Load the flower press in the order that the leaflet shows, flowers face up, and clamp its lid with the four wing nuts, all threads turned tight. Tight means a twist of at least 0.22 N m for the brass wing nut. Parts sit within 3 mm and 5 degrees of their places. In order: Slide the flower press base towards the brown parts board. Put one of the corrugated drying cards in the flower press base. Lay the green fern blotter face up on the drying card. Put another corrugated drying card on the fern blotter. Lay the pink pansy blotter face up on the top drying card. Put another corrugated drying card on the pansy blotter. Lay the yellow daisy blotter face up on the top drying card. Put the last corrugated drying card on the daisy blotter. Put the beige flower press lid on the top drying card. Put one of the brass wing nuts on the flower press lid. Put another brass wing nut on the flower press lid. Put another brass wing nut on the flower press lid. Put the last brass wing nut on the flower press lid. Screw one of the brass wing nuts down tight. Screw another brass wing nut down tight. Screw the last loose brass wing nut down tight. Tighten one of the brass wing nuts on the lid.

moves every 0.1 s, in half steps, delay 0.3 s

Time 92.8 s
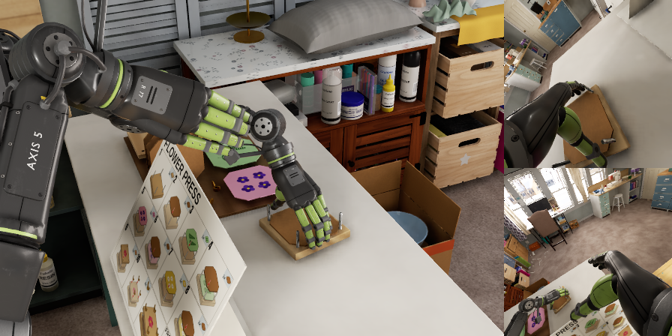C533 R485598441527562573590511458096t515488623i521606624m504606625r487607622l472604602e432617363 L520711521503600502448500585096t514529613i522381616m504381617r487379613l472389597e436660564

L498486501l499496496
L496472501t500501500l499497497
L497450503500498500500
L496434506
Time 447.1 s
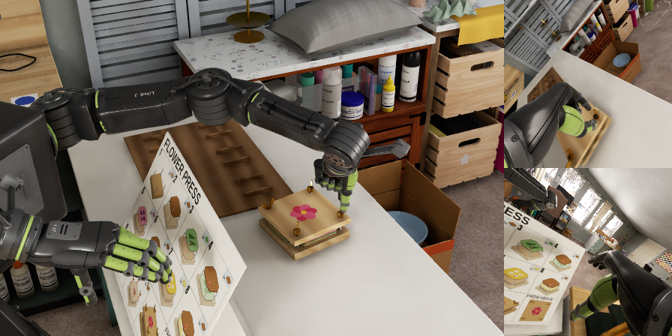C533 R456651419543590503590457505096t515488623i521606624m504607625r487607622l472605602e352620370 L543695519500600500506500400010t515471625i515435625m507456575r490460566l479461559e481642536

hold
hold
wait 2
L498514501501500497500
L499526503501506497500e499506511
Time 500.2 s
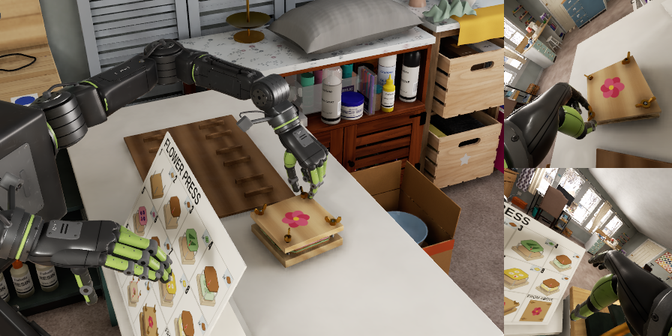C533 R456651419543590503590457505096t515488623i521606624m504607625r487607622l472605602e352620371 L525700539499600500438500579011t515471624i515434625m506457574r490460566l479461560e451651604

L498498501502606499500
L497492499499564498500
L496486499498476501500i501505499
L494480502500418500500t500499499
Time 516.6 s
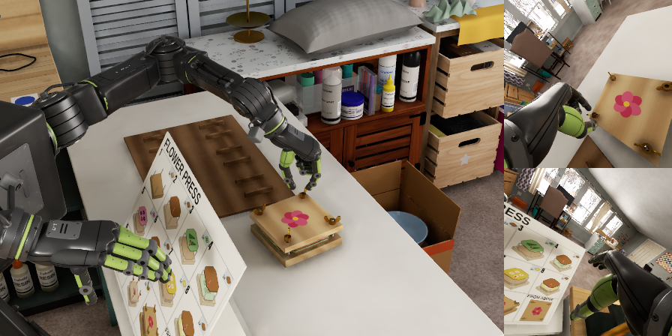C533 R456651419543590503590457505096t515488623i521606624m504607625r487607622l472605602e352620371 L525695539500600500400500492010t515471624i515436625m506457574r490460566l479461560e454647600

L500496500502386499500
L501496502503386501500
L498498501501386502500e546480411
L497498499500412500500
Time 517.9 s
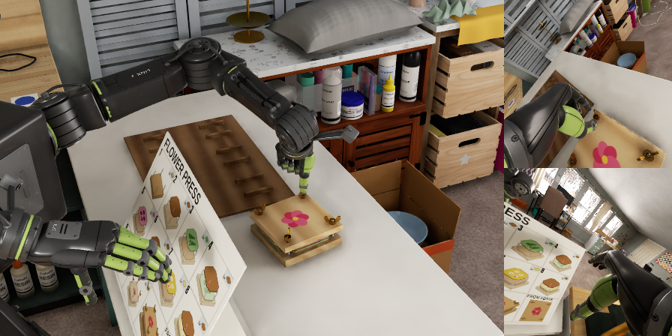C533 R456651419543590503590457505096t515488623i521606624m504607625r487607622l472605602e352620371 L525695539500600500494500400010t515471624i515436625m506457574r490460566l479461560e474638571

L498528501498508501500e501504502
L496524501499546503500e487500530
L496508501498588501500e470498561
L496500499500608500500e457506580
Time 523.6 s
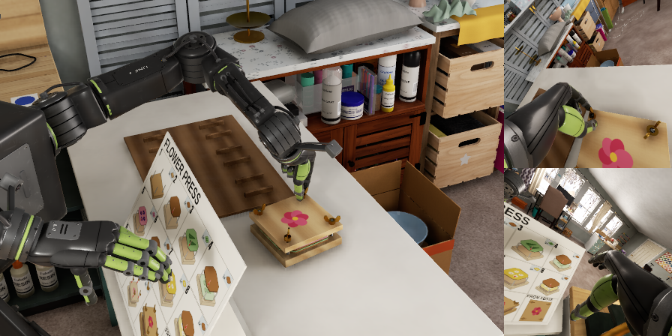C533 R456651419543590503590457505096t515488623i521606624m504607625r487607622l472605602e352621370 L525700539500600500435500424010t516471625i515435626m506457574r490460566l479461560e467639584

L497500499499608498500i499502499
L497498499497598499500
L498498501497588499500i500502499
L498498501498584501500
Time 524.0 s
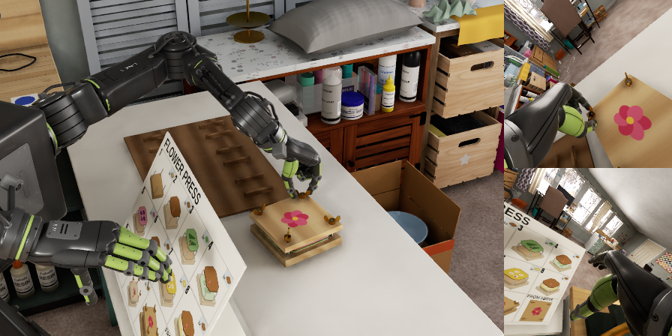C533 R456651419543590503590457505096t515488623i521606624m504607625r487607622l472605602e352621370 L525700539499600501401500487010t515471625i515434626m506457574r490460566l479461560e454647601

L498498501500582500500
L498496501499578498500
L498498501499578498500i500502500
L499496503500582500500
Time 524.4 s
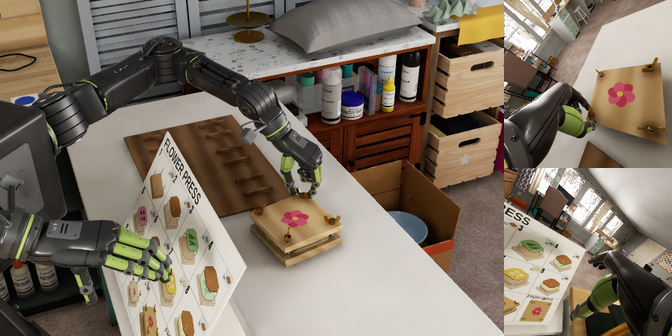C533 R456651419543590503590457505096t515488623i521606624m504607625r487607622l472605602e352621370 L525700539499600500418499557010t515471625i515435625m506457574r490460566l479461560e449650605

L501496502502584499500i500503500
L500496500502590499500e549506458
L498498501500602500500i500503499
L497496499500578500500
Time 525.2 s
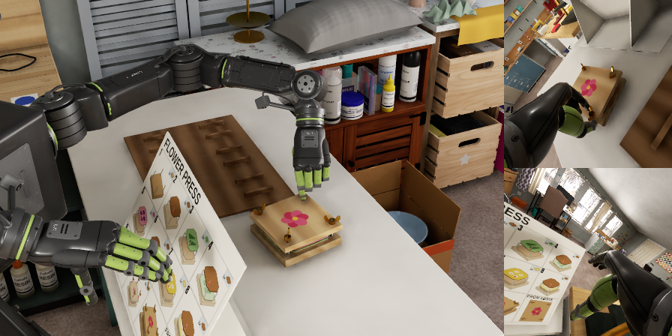C533 R457651419542590503590457505096t515488623i521606624m504607625r487607622l472605602e352621370 L525700539500600500505500600010t515472625i515437625m506457574r490460566l479461560e461650594

L498484494497412499500i500499500
L498494494497416499500
L499498496500418500500
L499496496500416500500
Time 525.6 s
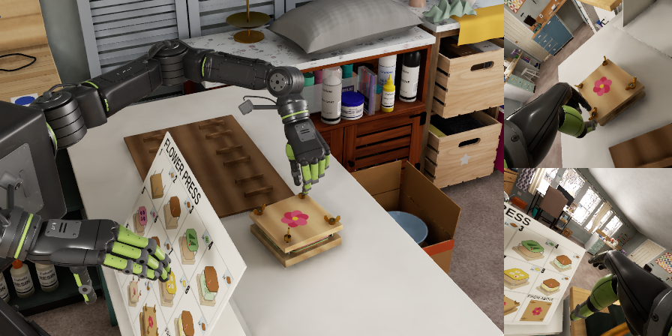C533 R456651419543590503590457505096t515488623i521606624m504607625r487607622l472605602e352621370 L525696540500600500446500584009t515471625i515436626m506457574r490460566l479461560e450651604

L499496496500414500500e511490490
L497498497500410500500
L499496498500400500500
L502498499500394500500e557476445
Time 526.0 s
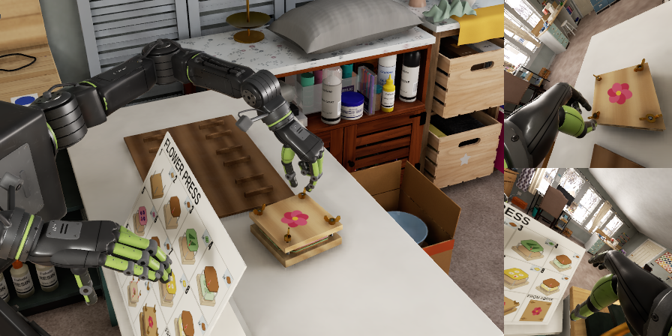C533 R456651419543590503590457505096t515488623i521606624m504607625r487607622l472605602e352620370 L525696539500600500407500537009t515471625i515436625m506457574r490460566l479461560e450651604

L502498499502390499500
L500496500503386501500e567466418
L497498499503386501500
L500494500503386501500
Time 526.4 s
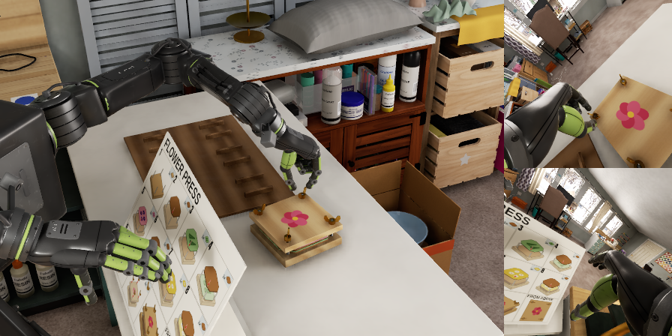C533 R456651419543590503590457505096t515488623i521606624m504607625r487607622l472605602e352621370 L525696539500600499406500465009t515471624i515436625m506457574r490460566l479461560e460646594

L498498501501388502500e548474410
L498498501501408502500e532466426
L498494501502450499500
hold
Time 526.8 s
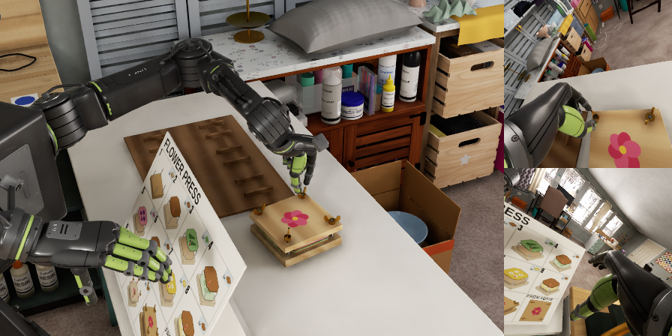C533 R456651419543590503590457505096t515488623i521606624m504607625r487607622l472605602e352621370 L525696539500600499463499407009t515471624i515436625m506457574r490460566l479461560e472641576

hold
hold
hold
hold
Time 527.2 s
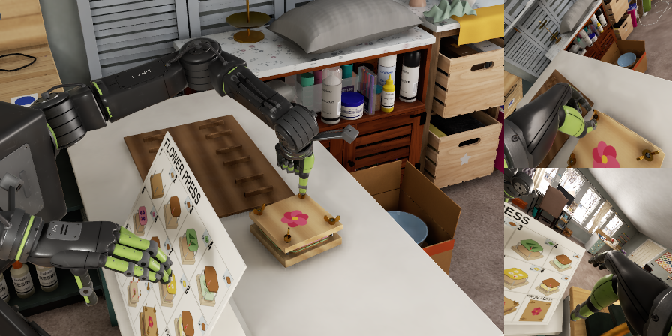C533 R456651419543590503590457505096t515488623i521606624m504607625r487607622l472605602e352621370 L525696539500600500495500400009t515471624i515436625m506457574r490460566l479461560e474639572

hold
hold
L498498501500490500500e501490491
L498502501500482500500e503486484
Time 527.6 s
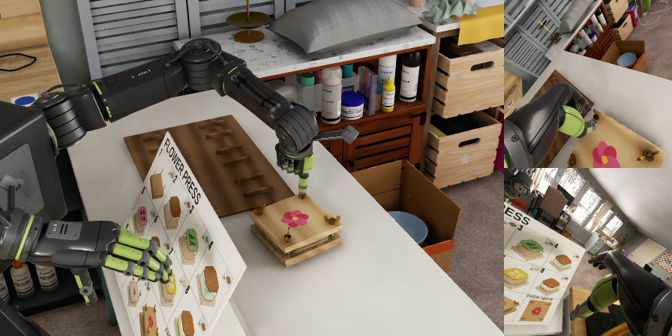C533 R456651419543590503590457505096t515488623i521606624m504607625r487607622l472605602e352621370 L525696539500600500494500400009t515471624i515436625m506457574r490460566l479461560e474639571

L498514501500486500500
L498524501500504500500
L498518501500548500500e487498530
L497508499498590501500e472498560
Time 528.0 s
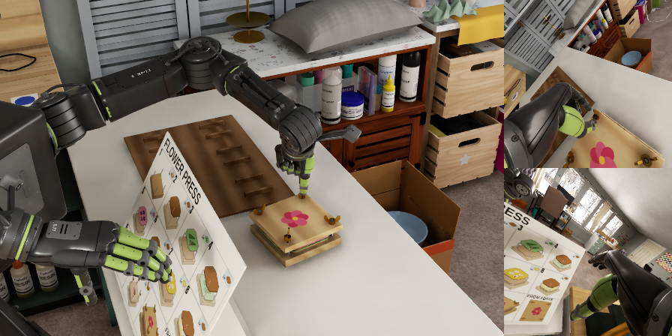C533 R456651419543590503590457505096t515488623i521606624m504607625r487607622l472605602e352621370 L525697539500600500503500400009t515471624i515436625m506457574r490460566l479461560e475638569

L496500499498610501500
L496500499500614500500
L496500499500616500500
L496500499498614501500
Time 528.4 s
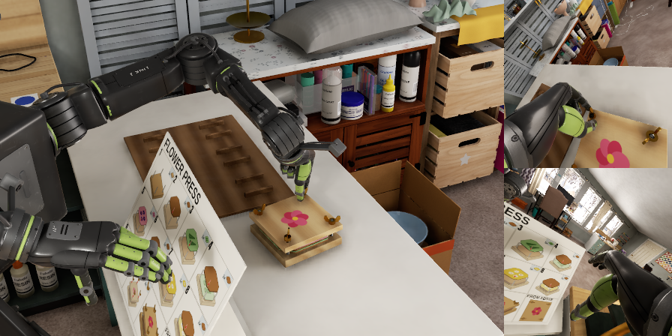C533 R456651419543590503590457505096t515488623i521606624m504607625r487607622l472605602e352621370 L525700539500600500450500413010t515471625i515435625m506457574r490460566l479461560e469638580

L496498499498610501500
L497498499497606499500
L497498499497598499500i500501500
L497498499497588499500
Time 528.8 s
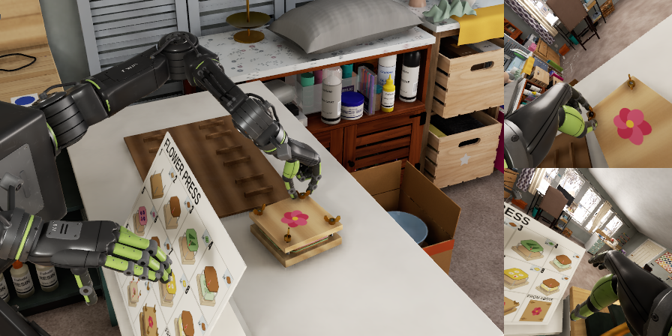C533 R456651419543590503590457505096t515488623i521606624m504607625r487607622l472605602e352621370 L525700539499600501401499489010t515471624i515434625m506457574r490460566l479461560e457645598

L498498501499582498500i500502500
L500498500499580498500
L500500500500580500500e504494494
L498498501500580500500i500502500
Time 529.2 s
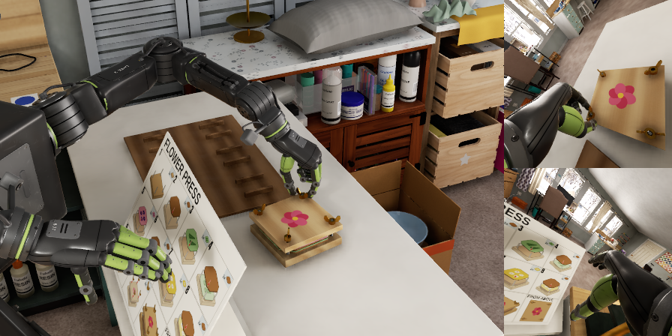C533 R456651419543590503590457505096t515488623i521606624m504607625r487607622l472605602e352621370 L525700539500600500415500552010t515471624i515434626m506457574r490460566l479461560e449650605

L499496503500582500500
L499498503500584500500e537502471
L500498500500592500500i500503499
L498498501502604499500
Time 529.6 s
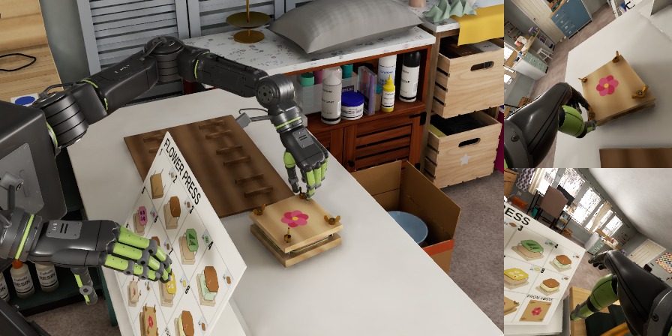C533 R456651419543590503590457505096t515488623i521606624m504607625r487607622l472605602e352621370 L525700540500600500452500588010t515471625i515434626m506457574r490460566l479461560e452649602

L497492499500570500500i501504499
L497486497500484500500
L496480499499420498500
L494476500499404498500i500501500
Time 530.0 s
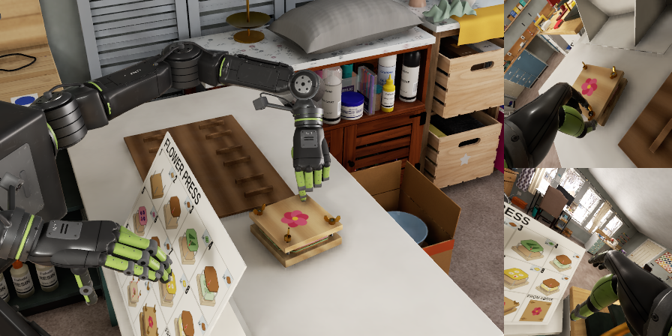C533 R456651419543590503590457505096t515488623i521606624m504607625r487607622l472605602e352621370 L525700539499600500513500599010t515471625i515435626m506457574r490460566l479461560e463649592

L495478497499408498500i499499500
L498486494499412498500i499498500
L499494496497416499500
L499496496498418501500i500499500
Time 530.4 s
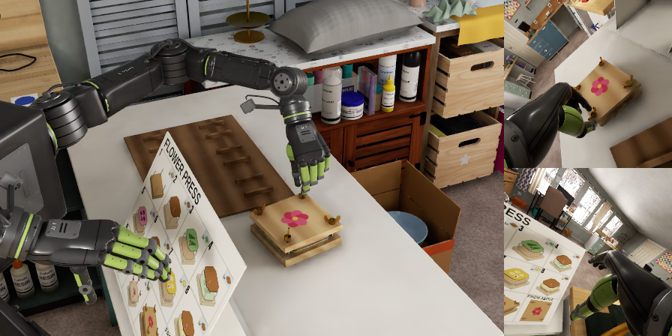C533 R456651419543590503590457505096t515488623i521606624m504607625r487607622l472605602e352621370 L524696540500600501453499588009t515471625i516437625m506457574r490460566l479461560e452650602

L499496496500416500500
L499496496500414500500
L499498496500408500500e528484476
L499498498502400499500
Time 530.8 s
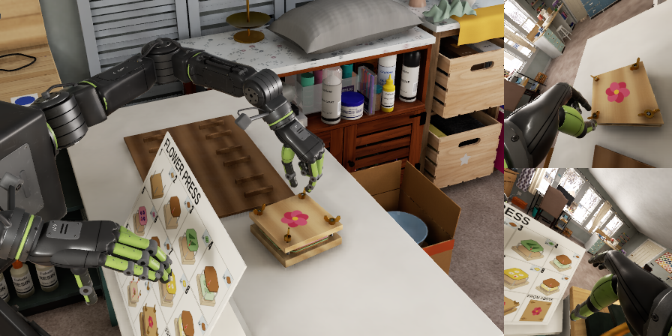C533 R456651419543590503590457505096t515488623i521606624m504607625r487607622l472605602e352621370 L525696539500600500410500544009t515471624i515436625m506457574r490460566l479461560e449651605

L500496500502392499500e557468445
L500496500502388499500
L502496499502388499500e565464419
L500498500501388502500
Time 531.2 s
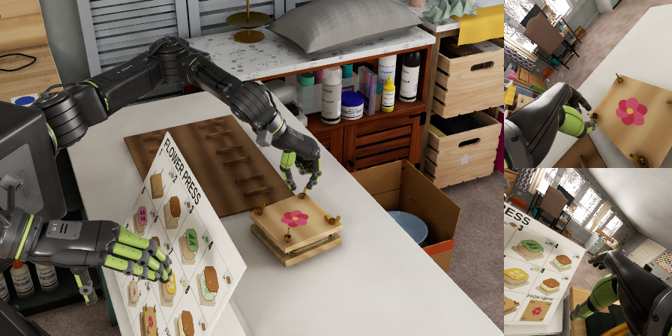C533 R456651419543590503590457505096t515488623i521606624m504607625r487607622l472605602e352621370 L524696539500600499404500473009t515471624i515436625m506457574r490460566l479461560e457646598

L500494500503386501500
L498498501503386501500e546476411
L497498499501412502500e531472428
L497494499500456500500
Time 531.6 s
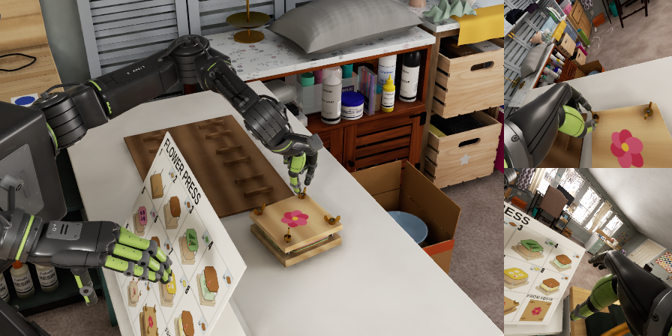C533 R456651419543590503590457505096t515488623i521606624m504607625r487607622l472605602e352621370 L525696539501600499465500406009t515471624i515436625m506457574r490460566l479461560e470641580

hold
hold
hold
hold
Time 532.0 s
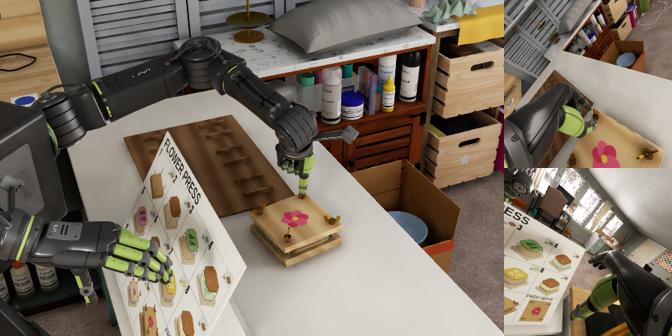C533 R456651419543590503590457505096t515488623i521606624m504607625r487607622l472605602e352621370 L525696539501600500494500400009t515471624i515436625m506457574r490460566l479461560e474638571

hold
L498498501
hold
hold
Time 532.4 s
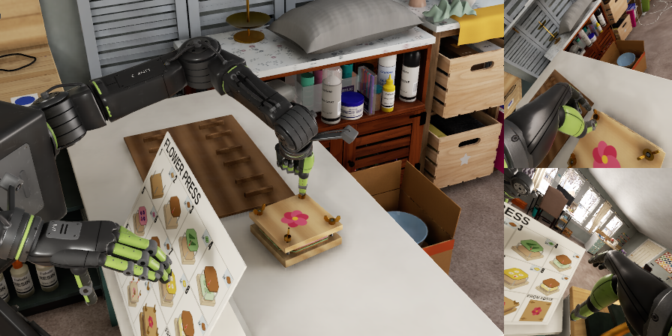C533 R456651419543590503590457505096t515488623i521606624m504607625r487607622l472605602e352621370 L525696539500600500494500400009t515471624i515436625m506457574r490460566l479461560e474638571

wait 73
L498498501500510500500
L498498501502524499500
L499496503504546499500
L499496503504566499500e477494544
L499498503504580499500
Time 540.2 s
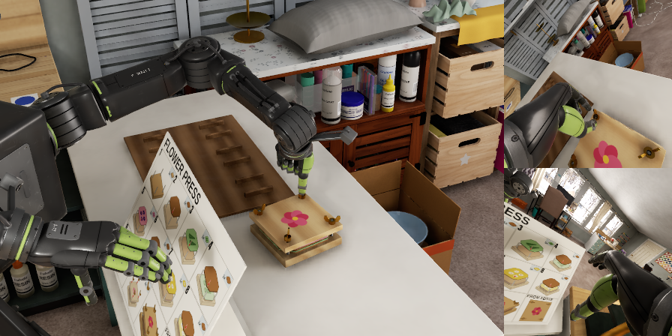C533 R456651419543590503590457505096t515488623i521606624m504607625r487607622l472605602e352621370 L525696539500600500486500401009t515471624i515436625m506457574r490460566l479461560e473638573

L499498503504586499500
L499498504503588497500
L497498505503590495500
L497498503501590496500
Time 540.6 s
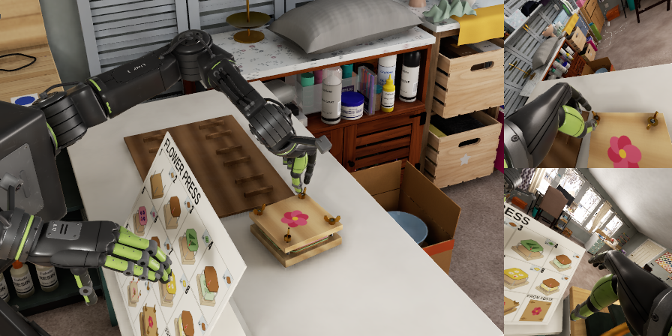C533 R456651419543590503590457505096t515488623i521606624m504607625r487607622l472605602e352621370 L525696540502600503435504424009t515471624i515436625m506457574r490460566l479461560e467639584

L497498503501590496500
L499498504500590494500
L500498506498588494500
L500498506496582495500
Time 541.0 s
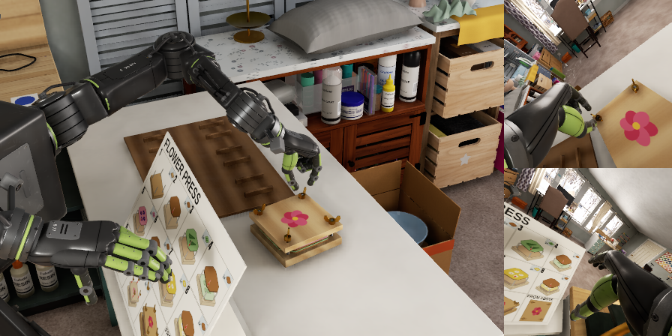C533 R456651419543590503590457505096t515488623i521606624m504607625r487607622l472605602e352621370 L526695541508600501401508489009t515471624i515436625m506457574r490460566l479461560e455646600

L500498506496572495500
L501496504497552497500
L503496501497532497500
L500498500499516498500
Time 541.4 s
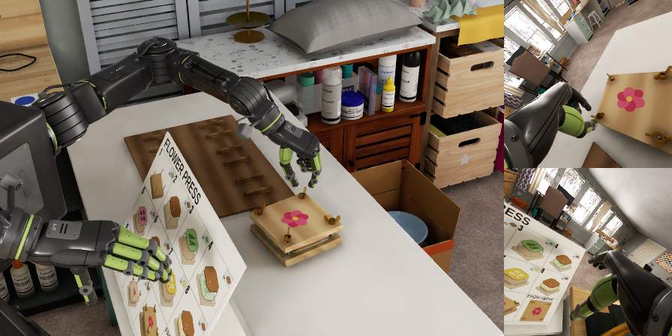C533 R456651419543590503590457505096t515488623i521606624m504607625r487607622l472605602e352621370 L526695542510599495411511544009t515471624i515436625m506457574r490460566l479461560e444652608

hold
hold
hold
hold
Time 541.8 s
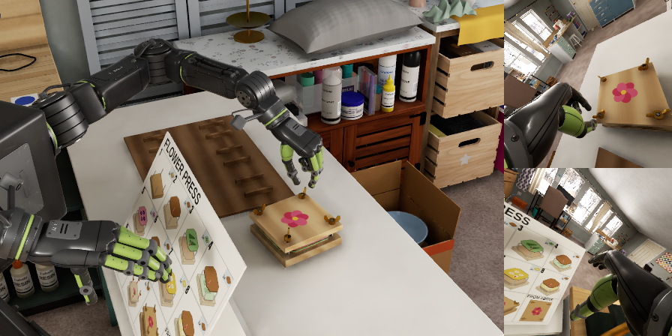C533 R456651419543590503590457505096t515488623i521606624m504607625r487607622l472605602e352621370 L526695542510599494416512553009t515471624i515436625m506457574r490460566l479461560e443652609

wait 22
L500502500t501498500i500501500
L500506500500498500500t501491498i501507498m500500499r500500499l500500499
L502512499t500497500i500502500m500499500r501500500l500499500
L501516497t501492498i501507498m500500499r500500499l500500499
L499514498t499503501i499498501m500500501r500500501l500500501
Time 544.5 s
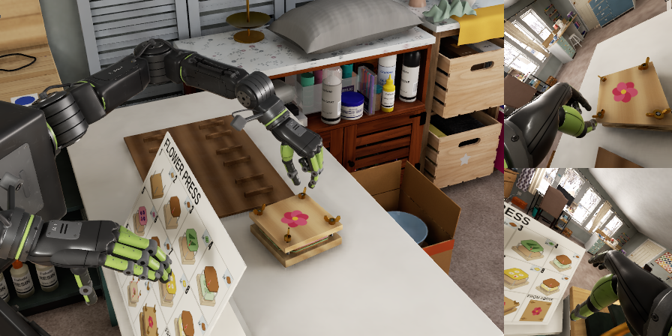C533 R456651419543590503590457505096t515488623i521606624m504607625r487607622l472605602e352621370 L526696542510599494416512553006t515468624i516438625m506457574r490460566l479461559e443653609

L498508501t500495499i500504499m500500499r500500499l500500499
Lt499504501i499497501m500500501r500500501l500500501
hold
hold
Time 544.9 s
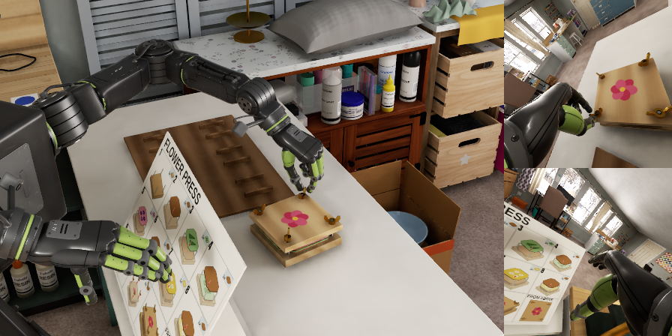C533 R456651419543590503590457505096t515488623i521606624m504607625r487607622l472605602e352621370 L527699542510599494416512553001t515465624i516441625m506457574r490460566l478461559e444653608

Lt500497501i500501501
L499498496t500495500i500503500
Lt500494500i500504500
Lt500494500i500505500
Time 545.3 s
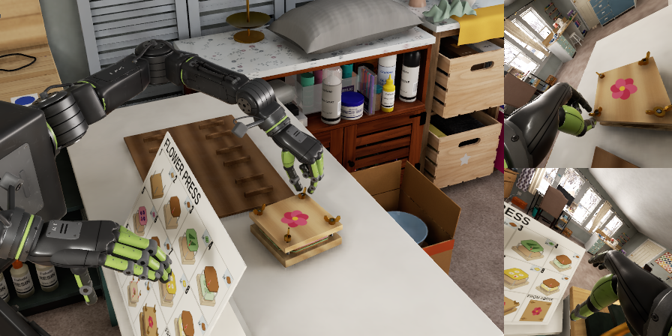C533 R456651419543590503590457505096t515488623i521606624m504607625r487607622l472605602e352621370 L527700542510599494416512553004t515467625i515439625m506457575r490460567l478461560e444653608

Lt500495500i500504500
Lt500500499i500505500
Lt500496499i500503500
Lt501491497i501506497m500500499r500499498l501500499
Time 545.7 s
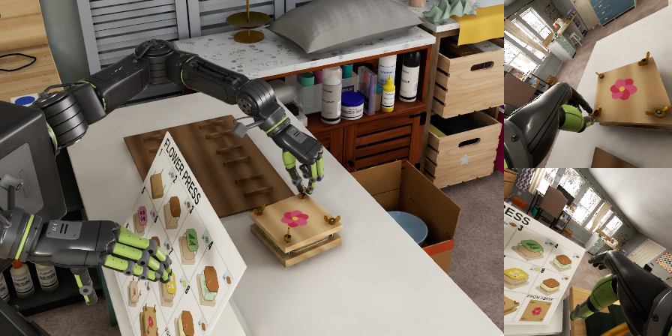C533 R456651419543590503590457505096t515488623i521606624m504607625r487607622l472605602e352621370 L527700542510599494416512553000t515461625i516445626m506457575r490460567l478461560e444653608

Lt502485495i502511495m500500497r500500497l501500497
Lt502483494i502513494r500500497
Lm500500497r500500497l501500497
L501496502m500500497r500500497l501500497
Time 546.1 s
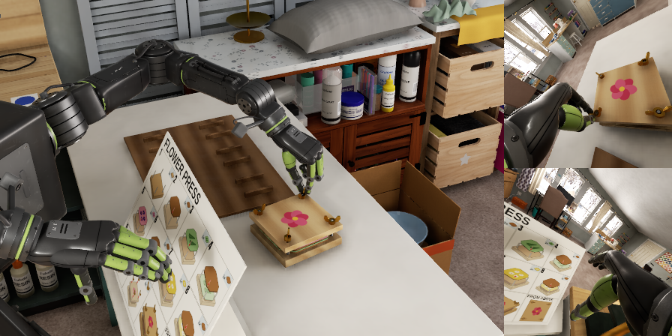C533 R456651419543590503590457505096t515488623i521606624m504607625r487607622l472605602e352621370 L527700542510599494416512552000t515460624i516446625m506457573r490460565l479461559e444653608

L503496503m500500497r500500497
L507496508499500498500m500500497r500500497l500500498
L510496511m500500497r500500497l500500498
L511496513
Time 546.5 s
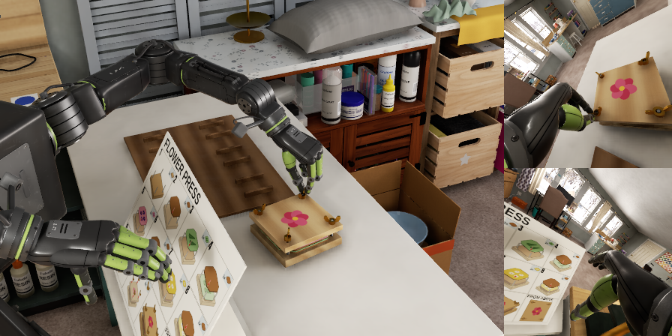C533 R456651419543590503590457505096t515488623i521606624m504607625r487607622l472605602e352621370 L527700542510599494416512552000t515459624i516446625m506456569r490460561l479461555e444653608

L511496513t501486495m500500497r500499498l500499498
L511496515
L511496515m500500497
L511496513m500499498r499499499l500499499
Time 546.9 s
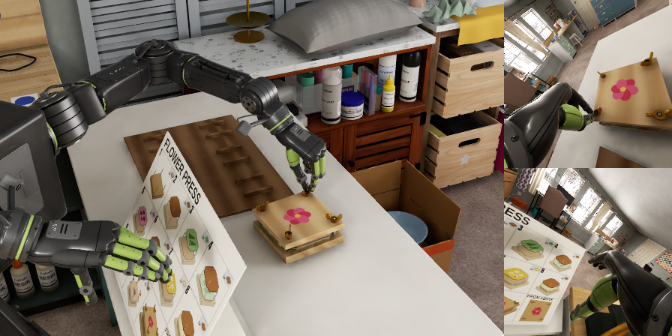C533 R456651419543590503590457505096t515488623i521606624m504607625r487607622l472605602e352621370 L530700545511599493416513553000t515459624i516446625m506456566r490460558l479460553e444653608

L510496509
L506496506
L501496504m500500499r500499499l500499499
L499496503500498500500
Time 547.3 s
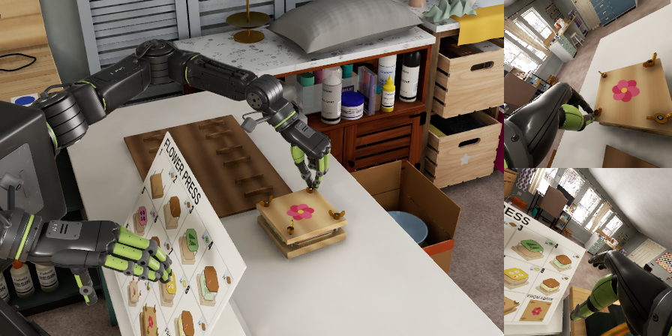C533 R456651419543590503590457505096t515488623i521606624m504607625r487607622l472605602e352621370 L532700548511599493416513553000t515459624i516446625m506455564r490459557l478459551e445652608

hold
hold
hold
hold
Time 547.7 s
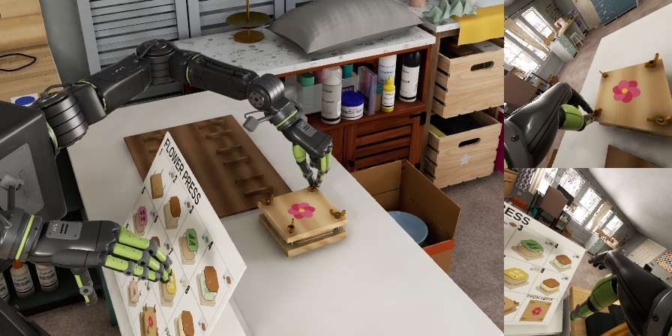C533 R456651419543590503590457505096t515488623i521606624m504607625r487607622l472605602e352621370 L533700548510599493415513552000t515459625i516446626m506455563r490457556l478458551e445652608

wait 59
Lt503486495r500499500
hold
hold
hold
hold
Lt502490497i502510497
Lt500497499i500503499
Lt500501500i500499500
L500498500t500503500i499497500
Lt500506500i499495500m500500501
Lt500513499i499489499m500500502r500502504l500501501
Lt500510500i499492500m500501507r500501504l501502505
Lt500506500m500501505r500500505l500502504
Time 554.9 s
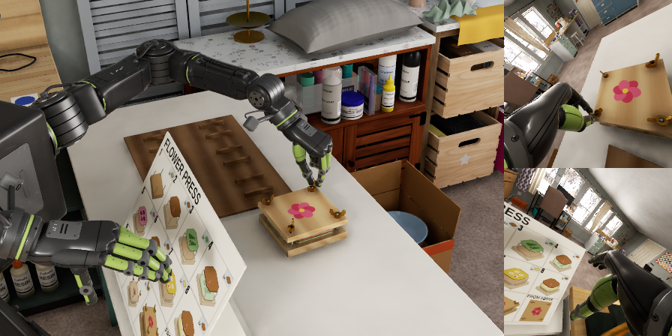C533 R456651419543590503590457505096t515488623i521606624m504607625r487607622l472605602e352621370 L533700549511599493415513552000t515463625i516442625m506455563r490457556l478458551e445652608

Lt500501500m500502505r500501505l501501506
Li500501500m500501504r500501505
Lr500502503l501501504
Lr500500502l500500502
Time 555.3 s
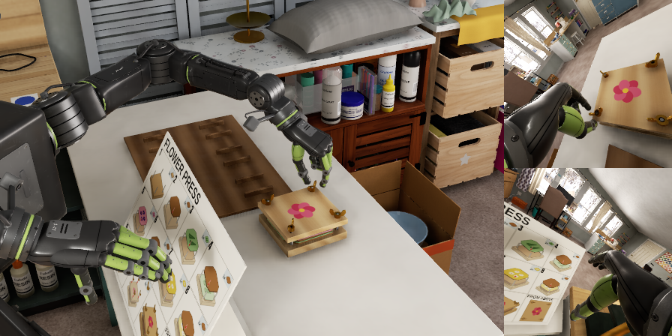C533 R456651419543590503590457505096t515488623i521606624m504607625r487607622l472605602e352621370 L533700548511599493415513552010t515471624i515434626m506457570r490459563l479460557e445652608

L497494499m500499502r500500501l500500501
L497486499
L497478499m500499502
L497472499
L499472496500502500500
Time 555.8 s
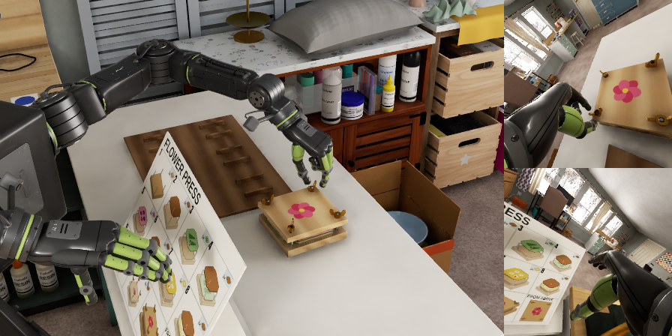C533 R456651419543590503590457505096t515488623i521606624m504607625r487607622l472605602e352621370 L533699548511599493415513552010t515471624i515435626m506457573r490460566l479461559e445652608

L496478489500506500500
L490482478503512501500
L483482455503524503500
L475484432504536505500
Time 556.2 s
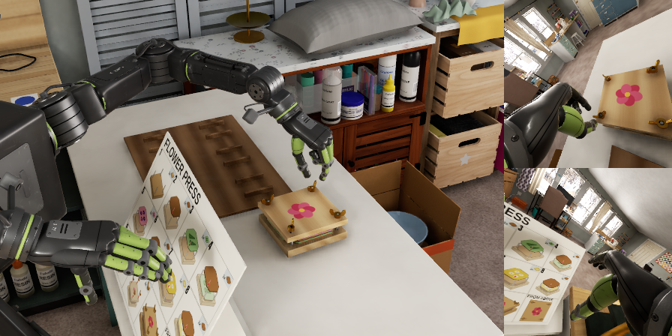C533 R456651419543590503590457505096t515488623i521606624m504607625r487607622l472605602e352621370 L532694548510599493417513554010t515471624i515435625m507457574r490460566l479461559e445652608

L467488416506546504500
L464492407506550506500
L463496403506552506500e549474456
L464498407508552504500e549474452
